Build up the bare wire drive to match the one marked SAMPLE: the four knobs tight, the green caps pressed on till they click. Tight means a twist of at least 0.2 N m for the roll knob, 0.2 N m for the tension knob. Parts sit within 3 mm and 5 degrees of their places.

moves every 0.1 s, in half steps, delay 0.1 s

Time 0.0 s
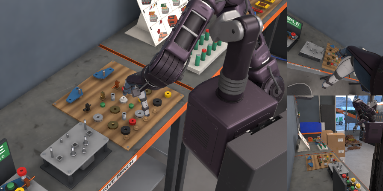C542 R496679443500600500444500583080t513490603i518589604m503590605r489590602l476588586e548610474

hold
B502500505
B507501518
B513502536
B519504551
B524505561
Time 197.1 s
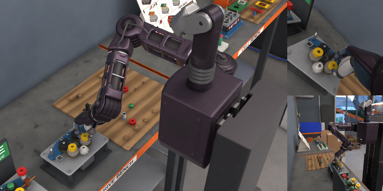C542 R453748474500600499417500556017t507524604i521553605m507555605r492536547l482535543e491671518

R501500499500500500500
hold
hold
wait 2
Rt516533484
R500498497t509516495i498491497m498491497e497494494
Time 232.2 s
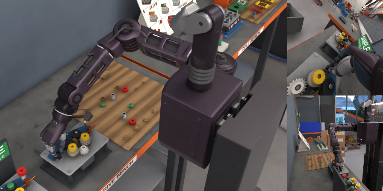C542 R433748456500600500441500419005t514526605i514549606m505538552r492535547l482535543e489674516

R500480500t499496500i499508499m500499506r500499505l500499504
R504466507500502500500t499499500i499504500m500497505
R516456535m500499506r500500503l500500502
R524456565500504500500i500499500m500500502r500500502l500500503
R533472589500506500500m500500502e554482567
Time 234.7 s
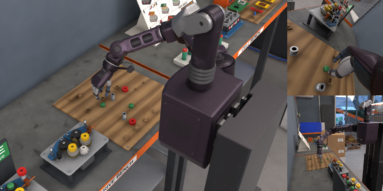C542 R463761539500600500424500435014t513521605i513558605m505537562r492534555l483533550e538688550

hold
R500498497
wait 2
R500510497t500497500i500503500
R500522497
R500530497t500498500
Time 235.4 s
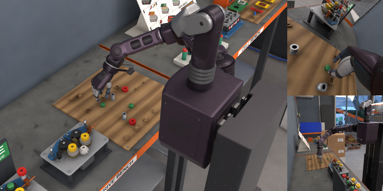C542 R463763538500600500424500435015t513520605i513558605m505537562r492534555l483533550e538690550

R499530496
R499524499
R500518497
hold
hold
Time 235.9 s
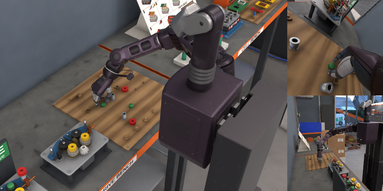C542 R463769539500600500424500435018t513518605i513561605m505537562r492534555l483533550e537694548

hold
Rt500506500i500495500
hold
Rt500506500i500495500
Rt500505500i500495500
Rt500504500i500495500
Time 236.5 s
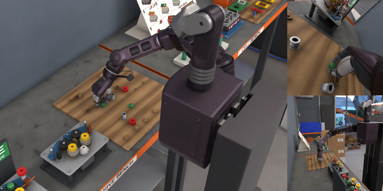C542 R463770538500600500424500435010t513524605i513556605m505537562r492534555l483533550e537695548

Rt500501500i500499500
Rt500505498i500495498m500500499r500500499
Rt501510497i502490497m500500497r500500497l500500498
R500496497t501512496i502488496
R500480497m500500497l500500498e501482504
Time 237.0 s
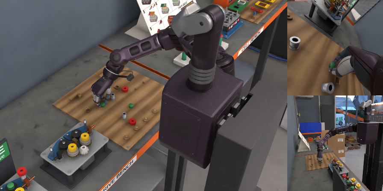C542 R463770538500600500424500435007t513526604i513554605m505537561r492534554l483533549e537694548

R499458496t501512496m500500497r499500498l500500498e507468507
R495426486r499500498e512450510
R491406470500498500500m500500497r500500498l500500498e507440510
R481408441500494500500
R472426417499492499500t501511497m500500498r500500498l500501498
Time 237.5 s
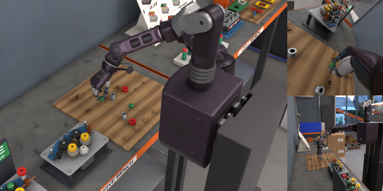C542 R462757536500600500424500435006t513526604i513553605m506537557r492534551l482533546e538685550

R463440401499490499500m500500498r500500498
R460448395500490500500
R460458392500492500500m500501498r500501498l500501498
R461466389500492500500e432456470
R461476387499492501500e425460463
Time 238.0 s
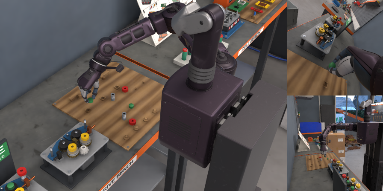C542 R453742514500600500429500429007t513526604i513553605m506537554r492534548l482535544e528675548

R459486385499490501500e421472456
R459494385500490500500r500501500
R459498385500492500500
R461498389500492500500
R466502398499492501500e433494439
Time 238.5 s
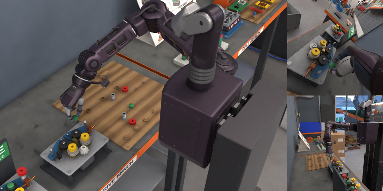C542 R443739486500600500435501424007t513526604i513553605m506538553r492535547l482535543e508669536

R472510420
R480520440
R489524464
R495520483
R500512494
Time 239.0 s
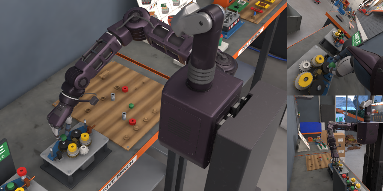C542 R436743469500600500437500422007t513526604i513553605m506538553r492535547l482535543e496669525

R501506499
hold
hold
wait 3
R501502499
R501506499
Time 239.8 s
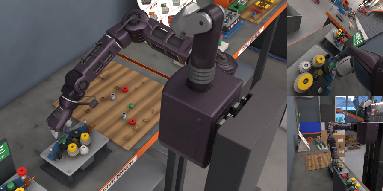C542 R436744468500600500437500422007t513526604i513553605m506538553r492535547l482535543e496670524

R501510499
R501512499
R501512499
R500512497
R500508497
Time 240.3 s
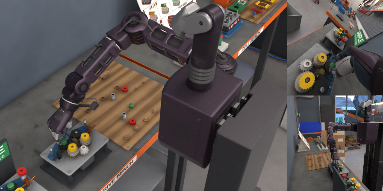C542 R436747468500600500437500422007t513526604i513553605m506538553r492535547l482535543e495672524

hold
hold
Rt501507498i501493498
R500498500t500501500i500499500
Rt500498500i500502500
R500496497t500497500i500503500
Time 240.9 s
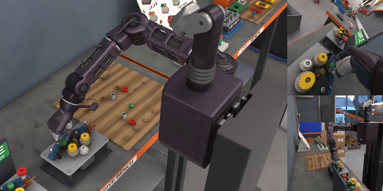C542 R436747469500600500437500422008t513525604i513554605m506538553r492535547l482535543e495673524

R500488497
R500480497
R499480496t500498500m500499504r500500501l500499503
R499486493m500500505r500499505
Rm500500505r500500504l501498505
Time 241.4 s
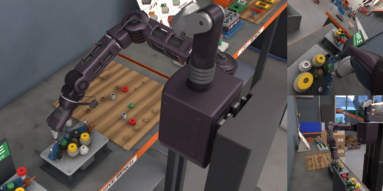C542 R436744468500600500437500422012t513522604i513557605m506537555r492535548l482535544e496671525

Ri500501500m500500505r500499502l500500503
Ri499501500m500500502r500498503l500500502
Rm500500502l500500501
Rm500500502l500500501
Rt500505500i500495500m500499503r500501502l501499502
hold
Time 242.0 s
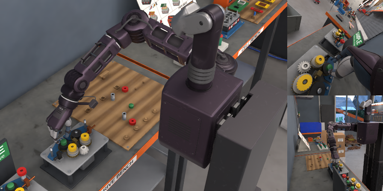C542 R436744468500600500437500422014t513521604i512558605m506537561r492533554l482534548e496671524

Ri501495500
Rt500504500i501495500
Ri501495500
Rt500504500i500495500
Rt500504500i500495500
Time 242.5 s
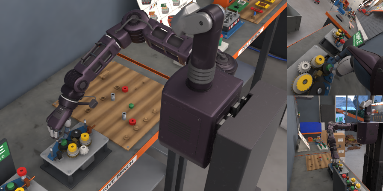C542 R436744468500600500437500422003t513528604i514550605m506536563r492534555l482533550e496671524

Rt500504500i500495500
Rt500504500i501495500
Rt500504500
R500502497t500504500
R500510497t500501500i500496499
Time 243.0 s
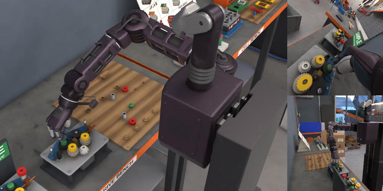C542 R436744468500600500437500422000t513533605i514544606m506536563r492534555l482533550e496671524

R500516497t500507497i501490496m500500499r500500499l500500499
R501518499t500508497m500500497r500500497l500500498
R501518499t501513495i502487495
Rm500500497l500500498
R499518499t501507498i501491497m500500497r500500498l500500498
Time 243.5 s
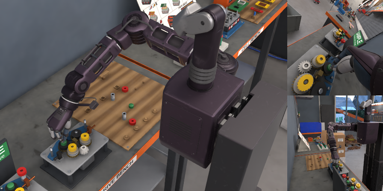C542 R436745468499600500437499422000t513534604i515542605m506536560r492534553l482533548e495672524

Rt501508498
Rr499501499l500501499
Rt501510497i500490496m500500499r499501499l500501499
Rt502512496i501489495m500501499l500501499
Rm500501499r500501499
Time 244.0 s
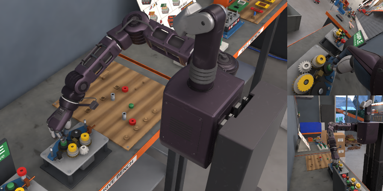C542 R436745468500600500437499422000t512534604i516541605m506536557r491534551l482534546e495672524

Rt502514495i500487494m500500499r500501499l500500499
R497516497t502514494i498487493m500500499r500500499l500500499
R497502497t502508497i498491496m499500500l501500500
R499484501t501494499i499506500m500500504r500499502l501499502e506480503
R513466520t501483500i498519501m500500505r500500504l501498503
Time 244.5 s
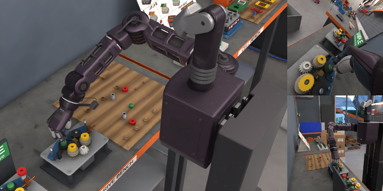C542 R436745468500600500437500422000t511535604i516541605m505537556r492535550l482534545e495672524

R536456545t501483500i498520501m500500505r500499503
R558470569500502500500i498515501m500500503r500500502
R567490582500504500500i499505500r500500502l500500501e574484565
R570506585500504500500r500500502l500500501
R569510586501504499500t500500501
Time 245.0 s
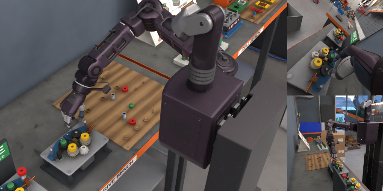C542 R447739482499600500436499423019t512517604i513561606m505537562r492534554l482532548e507666534

R569510586501504499500l500500501
R570508588501506499500e594510549
R572508586l500501501e600512544
R572508586501504499500e602518537
R570508585500504497500e604522530
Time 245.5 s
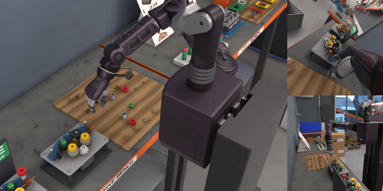C542 R464741504499600500433500426019t512518605i513561606m505537562r492534555l482533550e530668548

R569508586500506497500e598522521
R569508586e594522514
R569510586500504500500e597520508
R569516586500504500500
R565526579501506499500
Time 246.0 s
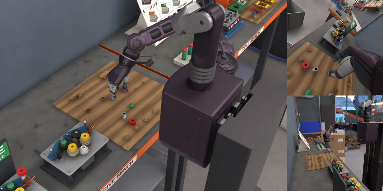C542 R482743526500600499430499429019t512518605i513561606m505537562r492534555l482533550e554673553

R550548563
R532568541501504499500
R515572519
R505562506
R499542499e487514501
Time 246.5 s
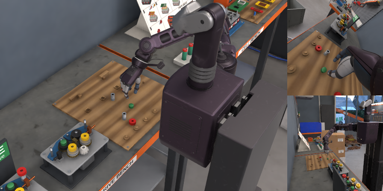C542 R491757538500600500428500431019t512518605i513561606m505537562r492534555l482533550e564681552

R500528497e490506501
hold
R500504497
hold
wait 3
R500510497
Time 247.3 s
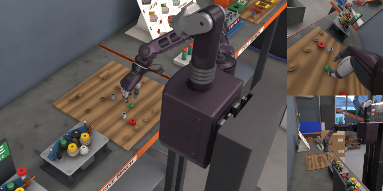C542 R491762538500600500428500431019t512518605i513561606m505537562r492534555l482533550e562683552

R500522497
R500532497
R500532497500502500500
R501526499
R500516497
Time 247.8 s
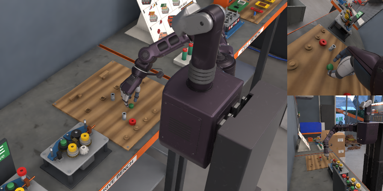C542 R491767538500600500428500431019t512518605i513561606m505537562r492534555l482533550e560686552

R499508499
hold
hold
hold
Rt500506500i499493500
hold
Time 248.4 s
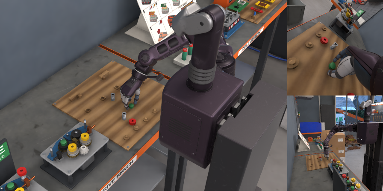C542 R491770538500600500427500431018t512518605i513561606m505537562r492534555l482533550e559687552

Rt500506500i500492500
Rt500505500i501492500
Rt500506500
Rt501505499i501494498
Rt501510497i502490496m500500498r500500498l500500498
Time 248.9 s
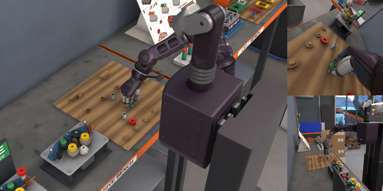C542 R491770538500600500427500431008t512524606i513553607m506537562r492534555l482533550e559687552

Rt501514495i502486494m500500497l501500498
R500490497i502487495r500500497
R500470497i502488496m500500497l501500498
R495444491t502513496r500500498
R487418480m500500497r500500498l500500498e511454503
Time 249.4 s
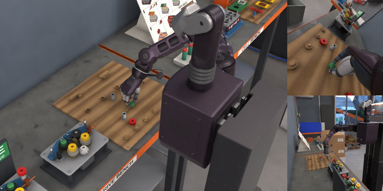C542 R491766538500600500427500431007t512524605i513551605m506537558r492534552l483533547e560686552

R472412461
R453426437m500500497r500500498l500500498
R437446420
R430458412m500500498r500500498l500501498
R430462409e414460492
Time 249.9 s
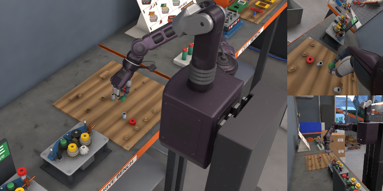C542 R481749525500600500427500431007t513524604i513551605m506537555r492534549l482533545e556676553

R431464408m500501498r500501498e409456486
R430466409e403456478
R430468407e401458469
R430476409e402466462
R430482407e399470452
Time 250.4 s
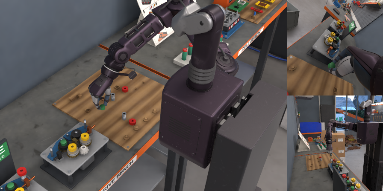C542 R464741503501600500427501431008t513524604i513551605m506538553r492535548l482534544e533666548

R430490409e404474447
R434494414r499501499l500501499
R445504426
R457516442
R473524462
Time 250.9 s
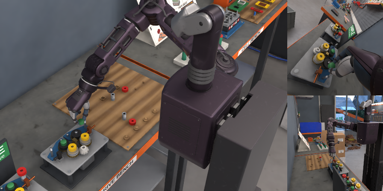C542 R448740484501600500427501431008t513524604i513551605m506538553r491535547l482535543e510661536

R487524482
R497518494
hold
R500500497
hold
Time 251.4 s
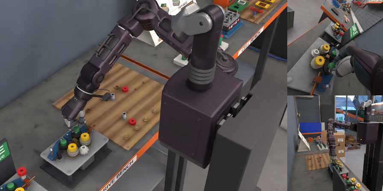C542 R445744480500600500427500431008t513524604i513551605m506538553r491535547l482535543e504663532

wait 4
R500502497
R499506499
R499510499
R499512499
R499512499e501514504
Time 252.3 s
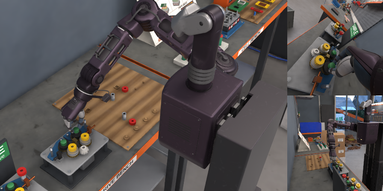C542 R445746480500600500427500431008t513524604i513551605m506538553r491535547l482535543e504664532

R499512499e504518507
R499508499e503518506
R501506499
hold
hold
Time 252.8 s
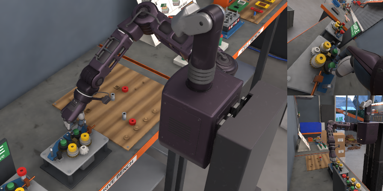C542 R445748481500600500427500431007t513525604i513552606m506538553r491535547l482535543e504668533

R500500497t502512497i502489496r500501500
R500498497t501506499i501494499
Rt500499500i499500500r500499500
R500498497t500498500i500502500r500499500
R500496497t500496500i500504500
R500488497
R502480496i500504500m500500501r500500501l500500501
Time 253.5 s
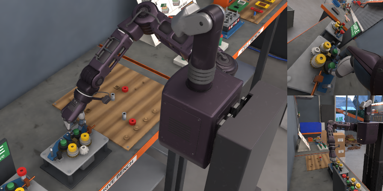C542 R445747481500600500427500431012t513522605i513554606m506538553r491535547l482535543e504668533

R500480494t500500499m500499504l500499503
R502486493t500501500m500498506r500499505
R502492493i500500499m500499506r500499504l501498504
Rm500500505r500499506l500500503
Rm500500504
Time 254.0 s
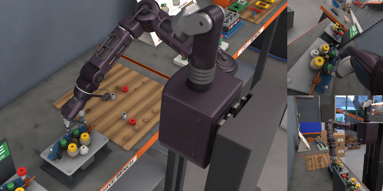C542 R445744480500600500427500431013t513521604i513558606m506536558r491534551l482534546e505665533

Rr500501503l500500501
Rr500500501l501500501
Rt500505500i500497501r500500501l501499502
hold
Rt500505500i500496500
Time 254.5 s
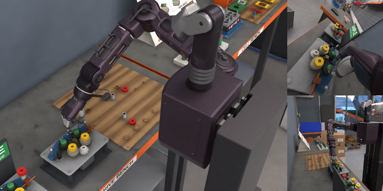C542 R445744480500600500427500431010t513524605i513557606m506536562r492534555l482533549e505665533

Rt500505500i500493500
Rt499505500
Rt499505500i500494500
Rt500505500i501493500
Rt500505500i501493500
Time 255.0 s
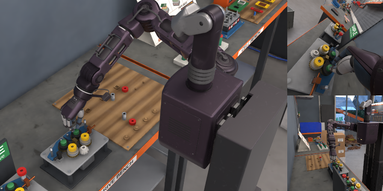C542 R445744480500600500427500431000t512531605i513549606m506536562r492534556l482533550e505665533

Rt500505500i501494499
Rt500505498i501494498
R500504497t501512495i502487495m500500498r500500498l500500498
R500512497m500500497l501500498
R500516497t501505498i501494498r500500497l501500498
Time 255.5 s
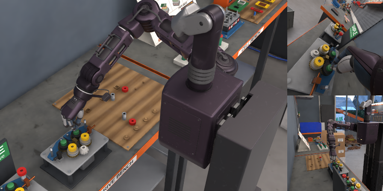C542 R445744480500600500427500431000t512535604i514543605m506536561r492534555l482533549e504665533

R500518497i501495499m500500497l501500498
R500518497t501510497i502489496r500500498
Rt502517493i503482492m500500497r500500498l500500498
Rt503518493i504481491r500500498
Ri503482491m500500497r500500498l500500498
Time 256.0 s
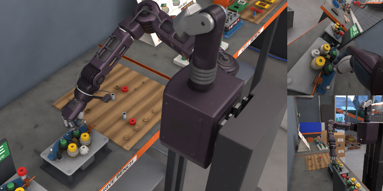C542 R445745480500600500427500432000t511536604i515542605m506536557r492533551l482533546e504667532

Rr500500498l500501498
Rm500500498r500501498
Rm500501498r500501498
Rt505521490i504479489l500501499
R497504500t507531482i507470480m500501500r500501499
R497488500t507533480i507468478
R496472501t508528483i507472481m500501499r500501499l500501499
